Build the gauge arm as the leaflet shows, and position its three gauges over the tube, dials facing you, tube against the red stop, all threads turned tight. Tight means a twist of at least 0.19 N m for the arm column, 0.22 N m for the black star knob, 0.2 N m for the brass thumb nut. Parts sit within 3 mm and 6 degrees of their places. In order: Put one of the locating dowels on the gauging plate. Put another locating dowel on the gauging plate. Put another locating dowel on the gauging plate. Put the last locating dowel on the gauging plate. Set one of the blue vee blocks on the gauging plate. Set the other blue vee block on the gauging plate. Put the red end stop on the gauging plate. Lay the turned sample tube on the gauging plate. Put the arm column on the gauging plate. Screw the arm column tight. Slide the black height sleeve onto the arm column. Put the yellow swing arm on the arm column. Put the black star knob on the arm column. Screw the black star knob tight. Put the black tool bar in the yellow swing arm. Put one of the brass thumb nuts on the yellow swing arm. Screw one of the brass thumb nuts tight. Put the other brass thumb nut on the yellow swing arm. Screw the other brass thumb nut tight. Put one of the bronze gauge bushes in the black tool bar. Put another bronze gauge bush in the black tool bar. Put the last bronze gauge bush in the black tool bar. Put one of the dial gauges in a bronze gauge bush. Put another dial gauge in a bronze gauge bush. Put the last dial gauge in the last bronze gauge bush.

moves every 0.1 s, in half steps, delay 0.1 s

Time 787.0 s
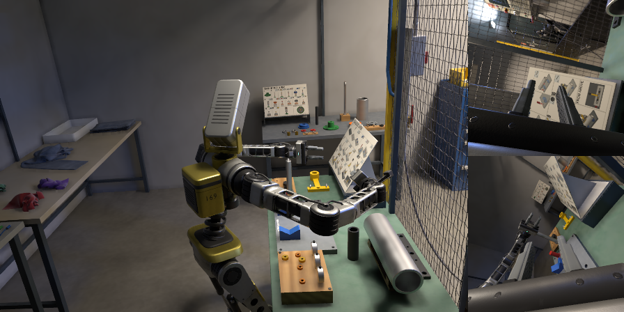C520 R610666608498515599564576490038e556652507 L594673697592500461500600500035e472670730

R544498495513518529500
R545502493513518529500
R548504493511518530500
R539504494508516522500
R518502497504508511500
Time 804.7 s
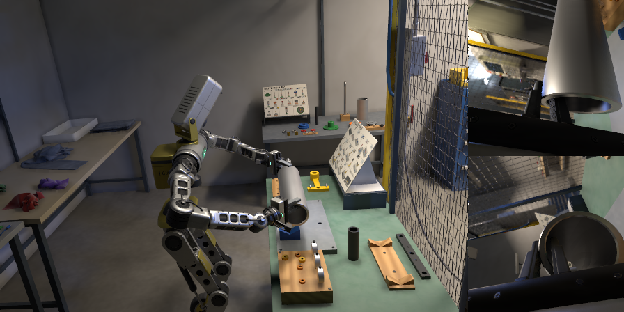C520 R549682592579501561499600500017e440655540 L551681677560501420500600501014e477680780

R484552541 L484556541
R483554543 L483558543
R486544535 L485546537
R489526525 L489530525500498500500
R493508512 L494510510
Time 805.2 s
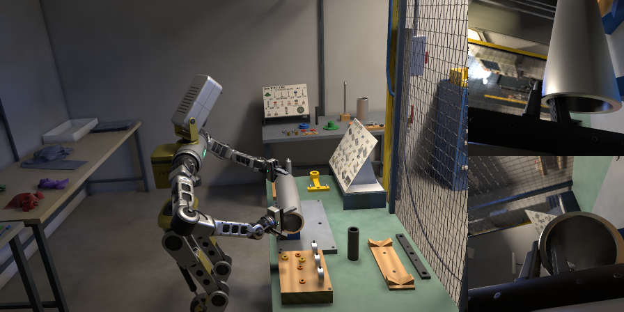C520 R545697603579501561499600500017e443664542 L548696687559500420500600500014e463690782

hold
L497492500
R499490502
R499492502 L499496502
R497504503 L497506503
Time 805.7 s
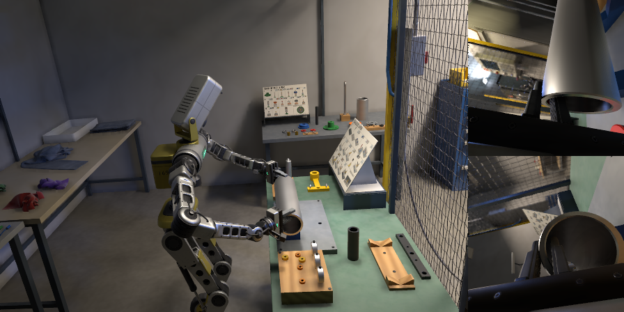C520 R544699604579501561499600500017e443665542 L547698689559500419500600500014e461691781

R496516505 L496520505
R496522505 L496526505
R495518506 L498524506
R496512507 L496516507
R498504509 L496508507
